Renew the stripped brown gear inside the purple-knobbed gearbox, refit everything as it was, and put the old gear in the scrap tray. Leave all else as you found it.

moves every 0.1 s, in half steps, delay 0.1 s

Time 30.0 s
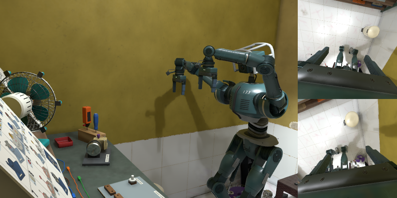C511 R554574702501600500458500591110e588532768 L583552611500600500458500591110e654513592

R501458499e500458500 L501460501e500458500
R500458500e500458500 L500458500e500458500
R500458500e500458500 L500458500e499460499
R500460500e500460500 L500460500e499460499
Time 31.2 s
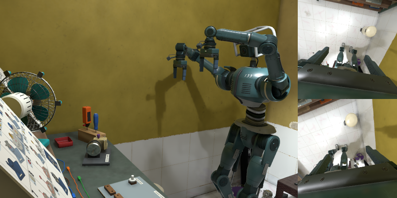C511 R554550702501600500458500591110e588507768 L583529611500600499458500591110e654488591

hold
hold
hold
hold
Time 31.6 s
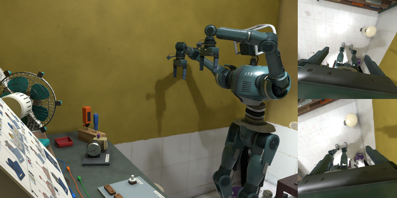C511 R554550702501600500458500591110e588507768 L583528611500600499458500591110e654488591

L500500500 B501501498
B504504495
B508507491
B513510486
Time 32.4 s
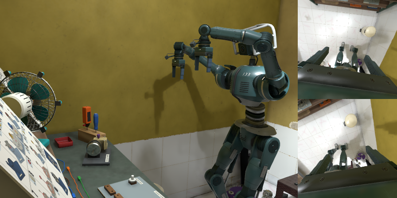C511 R551550701501600500465500594110e589507763 L572528608500600499465500594110e641488582

B530524466
B533526463
B536528460
B538530457
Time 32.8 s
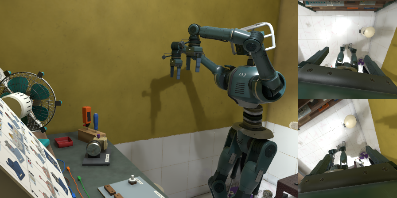C511 R545550699501600500476500597110e590507757 L556528604500600499476501597110e622488571

B541532454
B543533451
B545535449
B546536448
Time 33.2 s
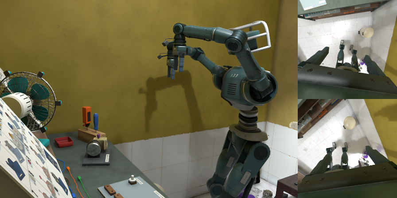C511 R537550698501600500490500599110e590507749 L535528602500600499490500599110e595488561

B547537447
B549537446
B550537445
B550538445
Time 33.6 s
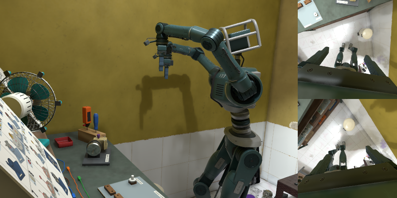C511 R528550698501600500506500600110e589507740 L511528604500600500506500600110e564488553

B549538445
B549538445
B548537446
B547536447
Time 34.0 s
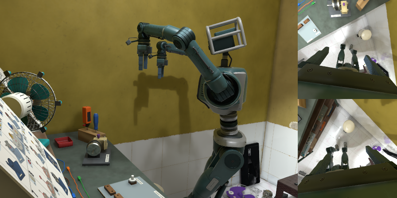C511 R518550699501600500524500597110e586507730 L484528610500600500524500597110e531488551

B546535449
B544534451
B542533453
B539531455
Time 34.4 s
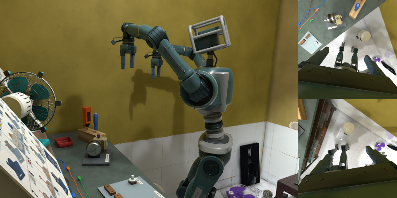C511 R511550702501600500538500593110e582507723 L464528619500600500538500593110e501488553

B537529458
B535527461
B532525464
B528523467
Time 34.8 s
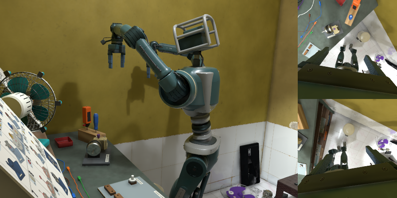C511 R505550705501600499548500588110e579507717 L449528628500600500548500588110e478488558

B525520471
B521517476
B518515480
B514512483
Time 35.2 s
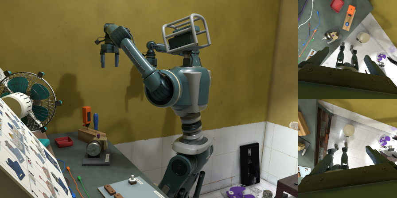C511 R502550707501600499554500584110e576507714 L441528634500600500554500584110e463488563

B511509488
B507506492
hold
hold
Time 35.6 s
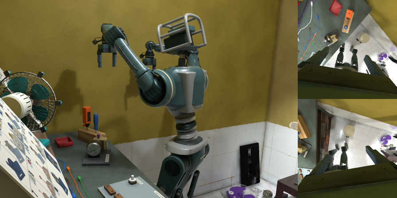C511 R501550707501600499556500583110e575507713 L438528636500600500556500583110e458488565

hold
R493506493497500503460 L499504501500496500460
R482514484493500504460 L493512504500492503500
R468528467486502509460 L486524509499484504500
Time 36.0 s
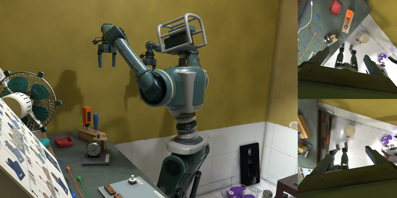C511 R500551706499600497556503583098e574508713 L438529636499600500553501585097e458488565

R452538452481504515460 L481532512497478506500
R440548441477504519460e478518509 L475540515499472507500
R431554433472504521460e472520509 L472544518500466508500
R427558426471504522460e468526511 L472548518499464510500e489516520
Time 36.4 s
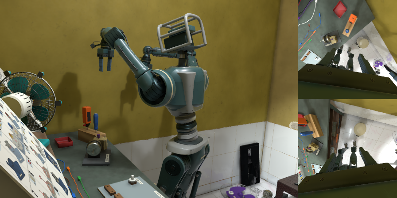C511 R486562692485596479556526578058e569511715 L432538639493600498531504595070e458490568

R427558426470504524460e466530512 L471548519499464510500e484522523
R427556429470504524460 L471548519499466510500e479528522
R428556427470504524460 L472548518499464510500e482526525
R428554427470504524465 L472550518499464510500e485526527
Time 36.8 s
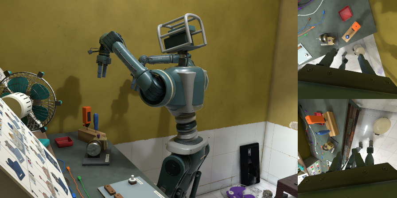C511 R471574676469586460552551568022e561518717 L426549643487599494505507600070e454495574

R428552430471504522500 L472550518499464510500e485530527
R439546440475504521500 L472548518500466508500
R450538451481502518500 L471548517500464508500e487534532
R466526466486502512500 L474548516499464510500e488538533
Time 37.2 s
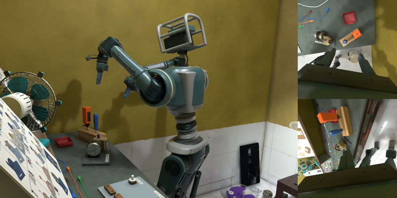C511 R459583665458574448546567558000e552527718 L421558647483598490482507598070e451502580

R480516481490502507500 L474548516497466509500
R490506493 L472548518497466509500
L472548518499464510500e493544537
R500500500 L474548516499464510500
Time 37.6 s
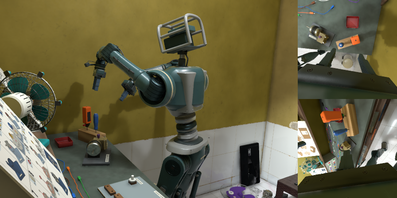C511 R457585663455571445545571555000e550530718 L415568650480597484456506590070e450510588

L472550515499464510500
L472548518499466510500
L475548518499466510500e504558542
L478550518499468510500e507564539
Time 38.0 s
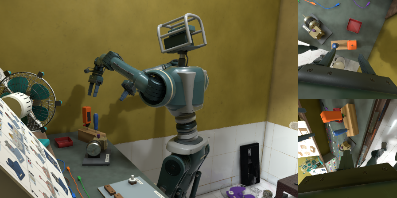C511 R457585663455571445545571555000e550530718 L409578654479595478434503575070e451521597

L481554515500472508500
L486552512500480506500
L492548512499486504500
L497538509500492503500
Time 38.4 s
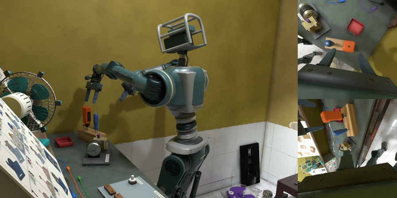C511 R457585663455571445545571555000e550530718 L406590657478594473423500563070e454533605

L500526506
L500512500
L500504500
hold
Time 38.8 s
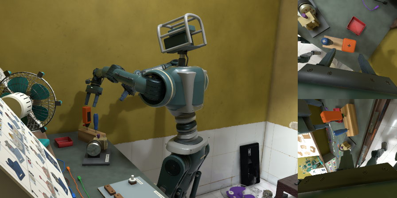C511 R457585663455571445545571555000e550530718 L406593657478594474422499562070e454536606

hold
hold
L499510499497496500500
L496522496497494500500
L491540492
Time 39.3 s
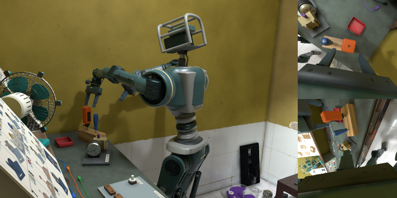C511 R457585663455571445545571555000e550530718 L406595657479594472420500561070e455539608

L487550485500498500500
L488552481
L487546482e481522482
L487538482e480524484
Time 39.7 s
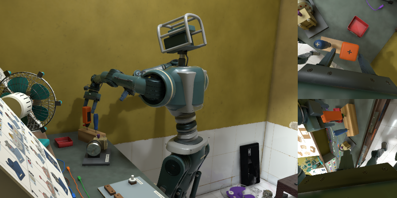C511 R457585663455571445545571555000e550530718 L403605654479594472420500560070e452543605

L487532482
L490520485
L493514490
hold
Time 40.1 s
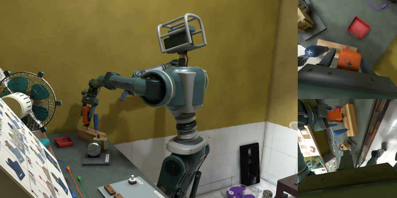C511 R457585663455571445545571555000e550530718 L401611650479594472420500560070e449545602

L499502499
hold
L500500500500500500460
L500500500500500500460
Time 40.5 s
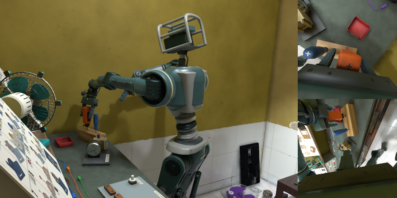C511 R457585663455571445545571555000e550530718 L401611650479594472420500560059e449546602

L500500500500500500460
L500500500500500500460
L500498500500500500460
L500498500500500500490
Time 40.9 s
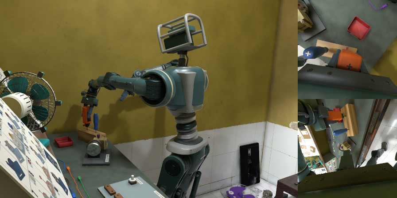C511 R457585663455571445545571555000e550530718 L401611650479594472420500560042e449546602

L500498500500500500490
L500500500500500500490
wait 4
R500506500 L500488500
R500514500 L500472500
R500526500 L500446500
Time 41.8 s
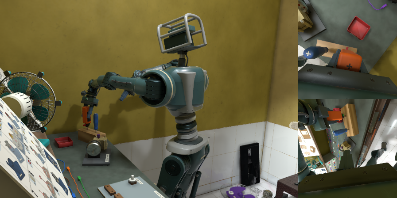C511 R457586663455571445545571555000e550530718 L401609650479594472420500560042e449544601

R501532499 L501426501
R501528499 L501412501
R501518499 L501414501500502500500
R500508500 L507426501503508500500
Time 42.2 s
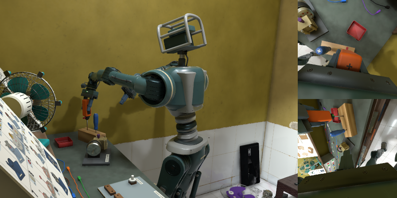C511 R457591663455571445545571555000e549533719 L401594651479594472420500560042e449535600

L516444501506514500500
R500500500 L526466502510522501500
L534482505514528502500
L540490504514532502500
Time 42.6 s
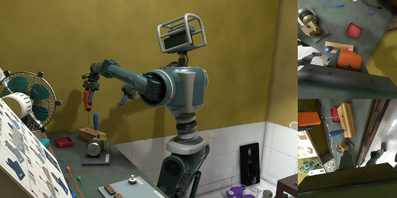C511 R457592663455571445545571555000e549533719 L405584651475595480428496570042e444525590

L541492506516534501500
L543492507516534501500
L541492506516534501500
L541492503516534501500
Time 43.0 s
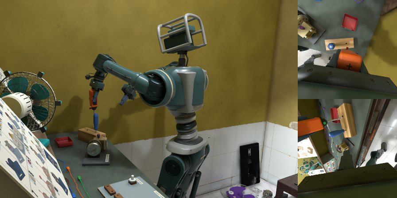C511 R457592663455571445545571555000e549533719 L414583652470596500451485586042e441519579

L540494499513534501500
L539494496514534502500e490486452
L539496493516534501500e490490449
L539496487516534501500
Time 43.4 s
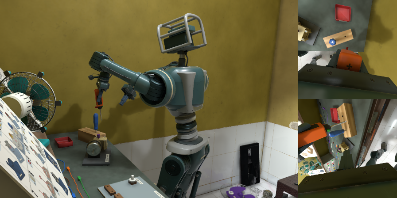C511 R457592663455571445545571555000e549533719 L422582652471594515471476593042e438517568

L539496485516534501500
L539498485514534502500
L538498486514532502500
L539498487514532502500
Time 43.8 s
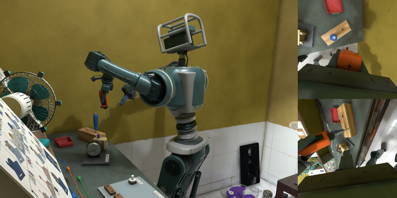C511 R457592663455571445545571555000e549533719 L431582649476591534498464593042e436518556

L541498486516534501500
L542498484516534501500
L540498483513534501500
L539498485514534502500
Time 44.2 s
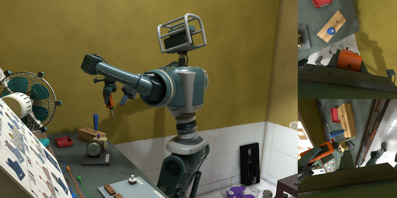C511 R457592663455571445545571555000e549533719 L439582645486586549521455587042e434522546

L539498485516534501500e500516453
L539500485516532501500
L539498485514532502500
L535498486511528502500
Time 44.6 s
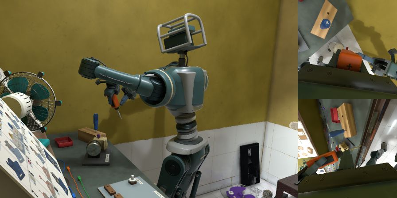C511 R457592663455571445545571555000e549533719 L448582642498580560542446573042e434526537

L528498488510522501500
L521500492507516498500
L513500495504510498500
hold
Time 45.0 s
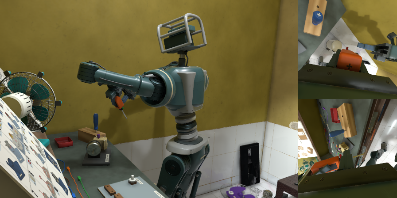C511 R457592663455571445545571555000e549533719 L452582641505577564550443565042e434529533

hold
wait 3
R496500493
R491502483
R485504469
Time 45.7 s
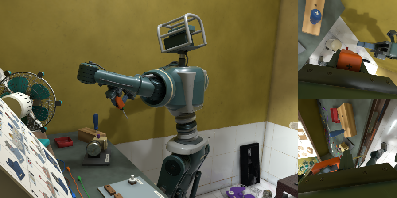C511 R456592661455571445545571555000e547533718 L452582641506577564551443564042e434529533

R479504458
R477504454e458488480
R483506457e465484481
R496506463e477488487
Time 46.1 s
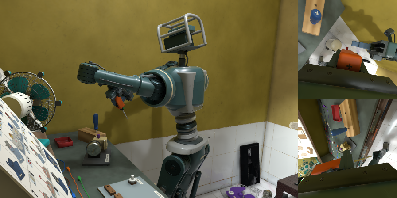C511 R452593653455571445545570555000e539531715 L452583640506577564551443564042e434529533

R506504473e490490493
R512502484e500490497
R512500487e501492499
R508500491e503494500
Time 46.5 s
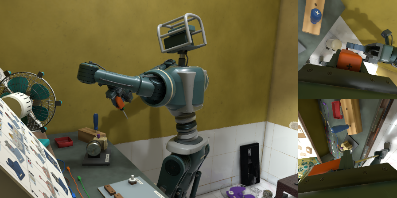C511 R453594648455571446545570555000e538529714 L453583640506577564551443564042e434529533

Re500498500
L500498500
hold
R501500501
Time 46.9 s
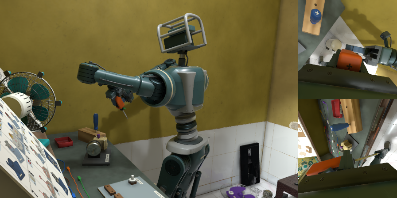C511 R453594648455571446545571555000e538528714 L452582640506577564551443564042e434529533

R500496508
R501492517500500500540
R501490528501504499540
R504490534503508494540 L501498499
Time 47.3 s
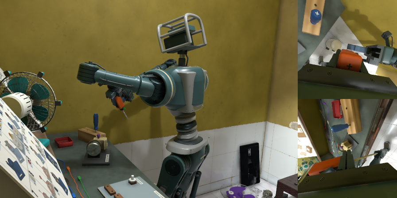C511 R454593651455571446546570555010e540529715 L452582641506577564551443564042e434529533

R508496529505514489540 L500498494499498501500
R513506521506520481540 L495498487497494500500
R517514514509526478540e488440472 L491496478492486500500
R520516513511528477540e486432465 L486496471489480500500
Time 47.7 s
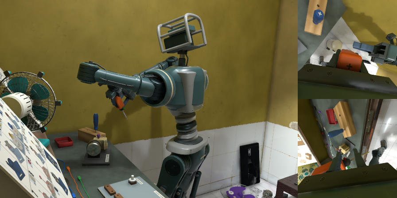C511 R456594656457579456561561550046e541521712 L451582638502579562548445568042e435528531

R522516515511528477540 L483496462484474502500
R522516515509526478540e486456471 L480496454482470502500
R522516512509526478500e487470476 L479496453482468502500
R522514512511528477500e488480481 L480496451482468502500
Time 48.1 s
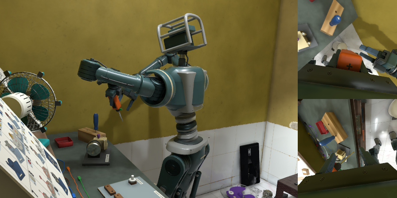C511 R461597659463588470579547540082e538510706 L447582629489585551533455583042e437524529

R522514515511528477500e488486483 L481496450482468502500
R522514515509528478500e487490485 L483494451482468502500
R523514513509528478500e487494488 L484494450482468502500
R524514512509526478500e486502492 L487496449482470502500
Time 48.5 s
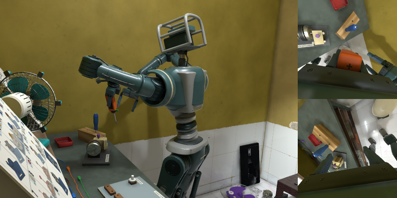C511 R465600662474595483592530525095e535508703 L443581618477591535512467594042e439521527

R523514511511526477500e484506493 L487496449482468502500
R523514513511528477500e483510495 L490494449480468501500
R523514513509528478500e483514498 L491494448480468501500
R523514511508526480500e486516500 L490492449482470502500
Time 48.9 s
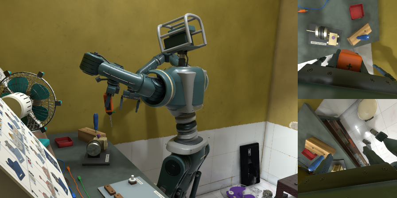C511 R470603665488599494599513507095e532510702 L441580607470594516489480597042e440517526

R520512508506522481500e486518500 L491494448482470502500
R516508507507518484500e489510498 L491494448482468502500
R511506505504512490500 L494498451482470502500
R507504504503506494500 L494504456484474502500
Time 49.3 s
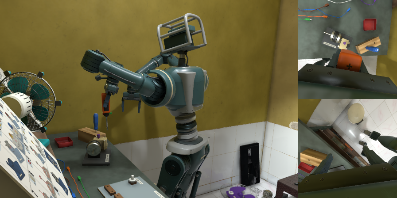C511 R474605667499600499600501494095e530513701 L439579595468594494466494594042e441515526

L495516465487478502500e500496503
L496522475492484500500e499500507
R500500500500500500500 L500522486494492500500e497502506
L501518493497496500500
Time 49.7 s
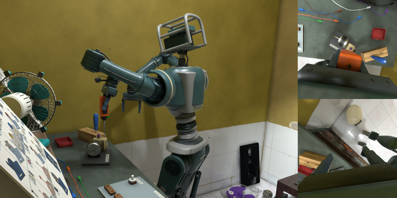C511 R474605667500600500600500493095e529513701 L438584591468594486457499590042e441515527

hold
hold
L501498501
hold
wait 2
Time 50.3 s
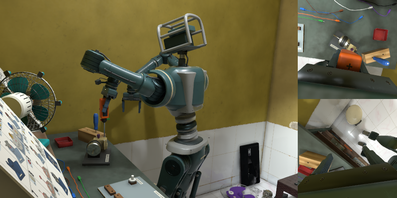C511 R474605667500600500600500493095e529513701 L438585590468594485456499590042e441516527

L500502500
L499508499
L499516499
L499520499
L500522500
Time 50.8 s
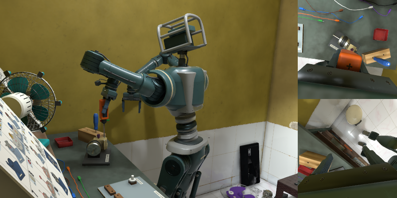C511 R474605667500600500600500493095e529513701 L438588590468594485456499590042e440517528

L501520501
L500518500
L499520499
hold
